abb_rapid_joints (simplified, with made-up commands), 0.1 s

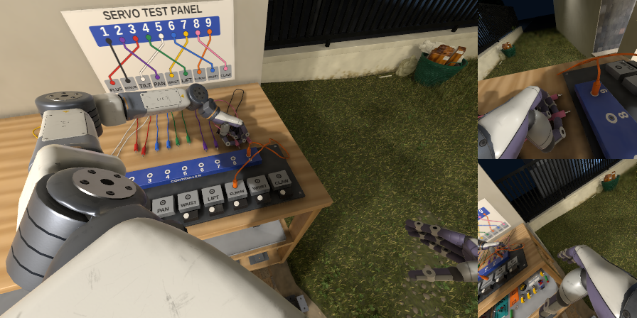R joints 14 67 -25 127 -91 40 -130, 425 -143 106, -21 82 -53, 98 15 -15, 96, tips 15 -12 123, 21 106 124, 4 106 125, -13 107 122, -28 104 102. L joints 42 76 -58 87 -56 51 149, 495 380 -5, -21 -41 -89, -89 46 0, 0, tips 18 -35 105, 19 -57 106, 7 -43 71, -10 -40 63, -21 -39 57. Torso joints 619. Base. Head 40 50. Camera 108 49 526, 49 41 -77, 64 -77 0
T_ROB_R: MoveAbsJ [13.8,67.2,-24.9,127.5,-91.1,40.0,-129.7], v10, fine, tool0;
T_ROB_R: g_MoveTo 96.0;
T_ROB_R: Set_thumb [15.0,-12.1,123.1];
T_ROB_R: Set_index [21.1,105.7,124.2];
T_ROB_R: Set_middle [4.0,106.3,125.3];
T_ROB_R: Set_ring [-12.5,106.7,121.6];
T_ROB_R: Set_little [-28.1,104.4,102.2];
T_ROB_L: MoveAbsJ [41.5,75.7,-58.1,86.7,-55.6,50.8,149.1], v10, fine, tool0;
T_ROB_L: g_MoveTo 0.4;
T_ROB_L: Set_thumb [17.9,-35.0,104.6];
T_ROB_L: Set_index [18.6,-57.2,106.3];
T_ROB_L: Set_middle [6.6,-43.5,71.3];
T_ROB_L: Set_ring [-9.8,-40.0,63.0];
T_ROB_L: Set_little [-20.9,-39.2,56.9];
Set_torso [619.2];
Set_base [0.0,0.0,0.0];
Set_head [39.9,50.1];

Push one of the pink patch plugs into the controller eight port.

T_ROB_R: MoveAbsJ [13.7,67.3,-24.8,127.5,-91.0,39.9,-129.8], v10, fine, tool0;
T_ROB_R: Set_thumb [14.9,-12.0,123.1];
T_ROB_L: MoveAbsJ [42.3,76.6,-57.6,87.8,-55.7,51.5,150.0], v50, fine, tool0;
T_ROB_L: g_MoveTo 0.0;
T_ROB_L: Set_thumb [19.0,-45.4,99.7];
T_ROB_L: Set_index [20.5,-46.3,101.2];
T_ROB_L: Set_middle [6.6,-43.5,68.3];
T_ROB_L: Set_ring [-9.8,-40.1,60.9];
T_ROB_L: Set_little [-20.2,-39.7,55.3];
Set_head [39.8,50.0];
